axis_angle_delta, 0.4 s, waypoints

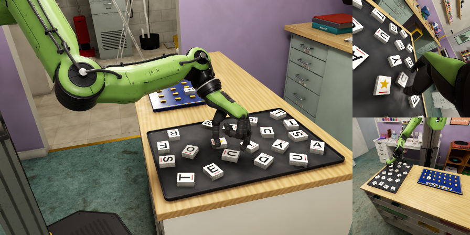R 393 -533 929, -27 -18 -95, 51 -86 2, 32, tips 15 15 124, 15 79 125, 6 44 74, -10 40 66. Base. Camera -50 -957 1344, 49 73 -48, 81 -58 -7

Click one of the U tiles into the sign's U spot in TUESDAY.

position: 0.5 0.2 -2.9; rotation: 0.94 -0.27 0.22 2.4; gripper: 2.4; thumb: 0.0 0.6 0.0; index: 0.0 -0.5 0.0; middle: 0.0 0.0 0.0; ring: 0.0 0.0 0.0
